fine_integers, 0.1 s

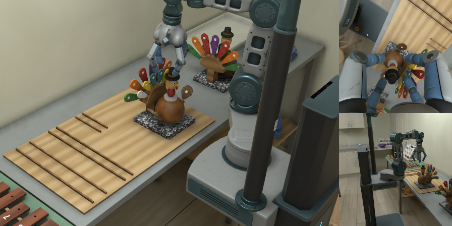R 420 -24 294, 2 2 -100, 97 -26 2, 70, tips 0 -44 157, 44 0 157, 0 44 157, -44 0 157. Base. Camera -515 1151 1114, 51 -66 -56, -76 -64 6
41991,-2437,29363,24899,19130,445,6979,0,-4445,15740,4425,0,15723,0,4434,15736,-4422,0,15729,0,0,0

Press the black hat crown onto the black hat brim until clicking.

40273,1904,30720,24920,19184,440,7041,0,-4447,15744,4457,0,15723,0,4483,15745,-4448,0,15720,-1,3,0
